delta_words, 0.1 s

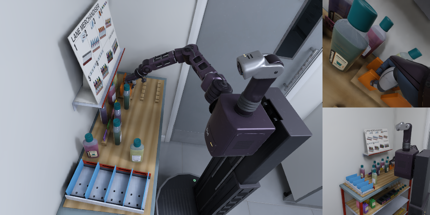R -97 874 957, 0 100 0, -100 0 6, 6, tips 11 29 104, 14 48 105, 0 47 105, -8 33 51, -18 33 46. Base. Camera 954, 9 73 68, 99 -12 0

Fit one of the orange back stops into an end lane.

R up 2 away 1 tipaway 0 close 6t505527487i503485494m504488494r500500498l500500498 B500500500
